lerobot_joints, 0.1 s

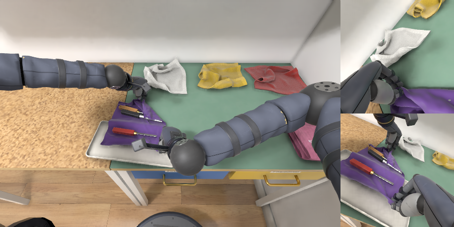R joints 80 16 -108 129 -151 85 -54, 369 58 840, -1 30 -95, 100 3 0, 0, tips 14 40 125, 21 50 125, 4 48 126, -13 47 122, -28 49 109. L joints 95 41 -120 96 54 -38 62, 608 171 821, 1 0 -100, -96 29 -1, 0, tips 16 -40 124, 21 -56 126, 4 -56 125, -13 -59 123, -29 -58 110. Torso joints 641. Base. Head 5 52. Camera 125 7 1345, 61 5 -79, 9 -100 0
{"right_j1.pos": 80.0, "right_j2.pos": 16.1, "right_j3.pos": -107.8, "right_j4.pos": 129.5, "right_j5.pos": -151.1, "right_j6.pos": 85.0, "right_j7.pos": -53.7, "right_grip.pos": 0, "right_thumb_x.pos": 13.7, "right_thumb_y.pos": 39.9, "right_thumb_z.pos": 125.1, "right_index_x.pos": 20.8, "right_index_y.pos": 49.9, "right_index_z.pos": 125.5, "right_middle_x.pos": 4.2, "right_middle_y.pos": 48.1, "right_middle_z.pos": 126.0, "right_ring_x.pos": -12.6, "right_ring_y.pos": 47.2, "right_ring_z.pos": 121.6, "right_little_x.pos": -28.0, "right_little_y.pos": 48.9, "right_little_z.pos": 108.8, "left_j1.pos": 95.1, "left_j2.pos": 40.8, "left_j3.pos": -119.8, "left_j4.pos": 96.2, "left_j5.pos": 54.1, "left_j6.pos": -38.0, "left_j7.pos": 62.0, "left_grip.pos": 1, "left_thumb_x.pos": 15.8, "left_thumb_y.pos": -40.1, "left_thumb_z.pos": 124.3, "left_index_x.pos": 21.2, "left_index_y.pos": -55.7, "left_index_z.pos": 125.8, "left_middle_x.pos": 3.8, "left_middle_y.pos": -55.6, "left_middle_z.pos": 125.3, "left_ring_x.pos": -13.5, "left_ring_y.pos": -58.7, "left_ring_z.pos": 123.0, "left_little_x.pos": -29.0, "left_little_y.pos": -58.4, "left_little_z.pos": 110.3, "t1.pos": 640.7, "forward.pos": 0.0, "left.pos": 0.0, "turn_left.pos": 0.0, "pan.pos": 4.9, "tilt.pos": 51.9}

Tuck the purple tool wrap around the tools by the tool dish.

{"right_j1.pos": 80.0, "right_j2.pos": 16.1, "right_j3.pos": -107.8, "right_j4.pos": 129.5, "right_j5.pos": -151.1, "right_j6.pos": 85.0, "right_j7.pos": -53.7, "right_grip.pos": 0, "right_thumb_x.pos": 17.3, "right_thumb_y.pos": 63.2, "right_thumb_z.pos": 115.6, "right_index_x.pos": 19.3, "right_index_y.pos": 38.5, "right_index_z.pos": 120.9, "right_middle_x.pos": 4.8, "right_middle_y.pos": 40.7, "right_middle_z.pos": 122.0, "right_ring_x.pos": -12.6, "right_ring_y.pos": 48.0, "right_ring_z.pos": 121.6, "right_little_x.pos": -28.0, "right_little_y.pos": 48.8, "right_little_z.pos": 108.7, "left_j1.pos": 95.1, "left_j2.pos": 40.8, "left_j3.pos": -119.8, "left_j4.pos": 96.2, "left_j5.pos": 54.1, "left_j6.pos": -38.0, "left_j7.pos": 62.0, "left_grip.pos": 26, "left_thumb_x.pos": 15.0, "left_thumb_y.pos": -27.3, "left_thumb_z.pos": 124.2, "left_index_x.pos": 20.8, "left_index_y.pos": -67.6, "left_index_z.pos": 126.3, "left_middle_x.pos": 4.1, "left_middle_y.pos": -65.6, "left_middle_z.pos": 125.2, "left_ring_x.pos": -12.7, "left_ring_y.pos": -65.7, "left_ring_z.pos": 121.8, "left_little_x.pos": -27.4, "left_little_y.pos": -67.5, "left_little_z.pos": 109.8, "t1.pos": 640.7, "forward.pos": 0.0, "left.pos": 0.0, "turn_left.pos": 0.0, "pan.pos": 4.9, "tilt.pos": 51.9}
